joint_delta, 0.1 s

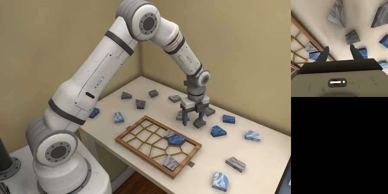R joints 5 43 98 0 39 104, 617 -47 57, -1 0 -100, 95 -31 -1, 69. Torso joints 556. Camera -22 -525 729, 51 64 -57, 77 -64 -3

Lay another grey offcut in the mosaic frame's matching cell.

R488561372499563423500
